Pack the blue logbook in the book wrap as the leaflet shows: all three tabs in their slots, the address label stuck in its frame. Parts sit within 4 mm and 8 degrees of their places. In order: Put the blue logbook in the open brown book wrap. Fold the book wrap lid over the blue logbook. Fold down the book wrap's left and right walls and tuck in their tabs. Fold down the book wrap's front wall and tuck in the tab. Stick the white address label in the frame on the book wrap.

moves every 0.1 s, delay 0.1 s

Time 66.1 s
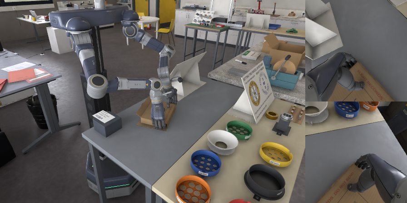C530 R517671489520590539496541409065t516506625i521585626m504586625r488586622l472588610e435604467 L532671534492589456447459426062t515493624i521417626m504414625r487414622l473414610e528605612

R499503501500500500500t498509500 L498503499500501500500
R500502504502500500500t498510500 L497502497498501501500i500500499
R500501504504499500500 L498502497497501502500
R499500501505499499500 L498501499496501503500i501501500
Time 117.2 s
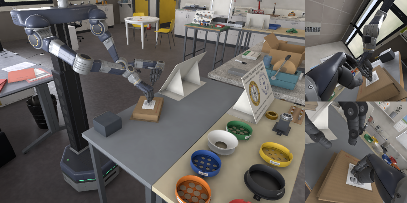C530 R496667546513599495593486466000t514549621i523549625m505549624r488551622l473553609e407592510 L501646570483561423512579560040t515481624i521425625m504425625r488425622l472423609e441631621

hold
hold
hold
R495489495t504518491i497486494m500494497
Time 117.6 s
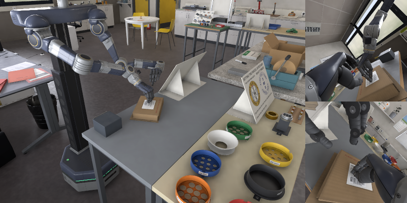C530 R496667546514599495593486466000t514549621i523549625m505549624r488551622l473553609e407592510 L500645570483561423512579560040t515481624i521425625m504425625r488425622l472423609e441631621

R491475489t503515493i497488495m500495498
R488470478t503508496i499492496m500498498r500502500l499502500e490483471
R483473468t502498500i500498498m500502499r500504500l500504500e484483465 L497499499500500499500
R480476461t501482503i500511500m500510501r500513500l500513500e479485463
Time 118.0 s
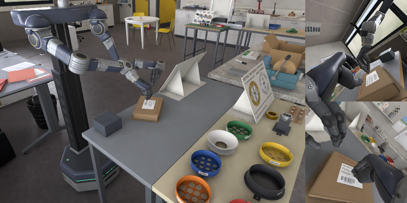C530 R491656537513599495593486466000t514548621i522552626m504551624r488553622l472555609e402586498 L501646570484561423513579560040t515481624i521425625m504425625r488425622l472423609e441631621

R479478460t501488503i499505500m500506501r500505500l500505500e476486465
R480478459t501482503i500511500m500513501r500508500l501507500e473486467
R482480462t500483501i500515500m500511500r500512500l500510500e473487471
R488488477t500485500i500514500m500515500r500511500l500510500e484493484
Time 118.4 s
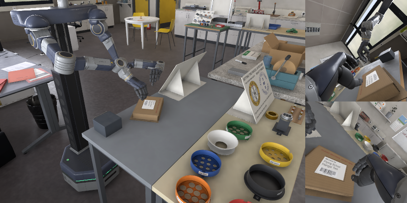C530 R484648521513599495593486466016t515532624i521562626m504562625r488562622l473564610e393581486 L501646570484561423513579560040t515481624i521425625m504425625r488425622l472423609e441631621

Rr500510500l500510500e496497496
Rl500506500 L499499501
hold
hold
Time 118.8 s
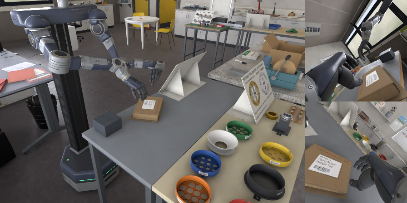C530 R482646517513599495593486466039t515520624i521574626m504574625r488575622l473576610e389579482 L501646570484561423513579560040t515481624i521425625m504425625r488425622l472423609e441631621

hold
hold
hold
hold
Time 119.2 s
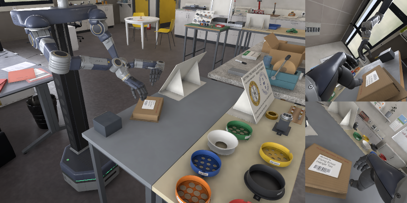C530 R482646517513599495593486466040t515519624i521574626m504574625r488575622l473576610e389579482 L501646570484561423513579560040t515481624i521425625m504425625r488425622l472423609e441631621

hold
hold
hold
hold
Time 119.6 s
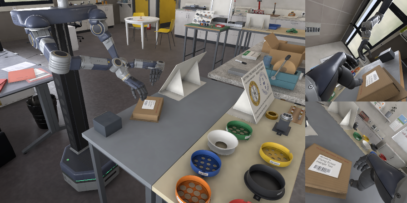C530 R482646517513599495593486466040t515519624i521574626m504574625r488575622l473576610e389579482 L501646570484561423513579560040t515481624i521425625m504425625r488425622l472423609e441631621

hold
hold
hold
hold
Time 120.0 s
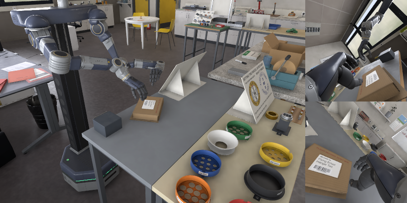C530 R482646517513599495593486466040t515519624i521574626m504574625r488575622l473576610e389579482 L501646570484561423513579560040t515481624i521425625m504425625r488425622l472423609e441631621

done
